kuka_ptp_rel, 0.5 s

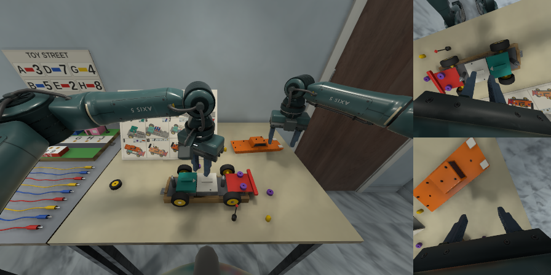R joints 101 44 -97 78 -85 94 51, 544 -288 114, 1 -6 -100, -30 -95 5, 68. L joints 99 19 -87 103 -80 93 -126, 395 15 127, 0 0 -100, 50 87 0, 27. Torso joints 268. Base. Head 0 35. Camera 117 0 433, 82 0 -57, 0 -100 0

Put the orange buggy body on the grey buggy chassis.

R: PTP_REL {A1 -3.22, A2 -11.36, A3 0.00, A4 -16.31, A5 -2.58, A6 -1.23, A7 -54.51}
L: PTP_REL {A1 2.86, A2 23.17, A3 -0.97, A4 8.58, A5 1.66, A6 2.62, A7 10.18}
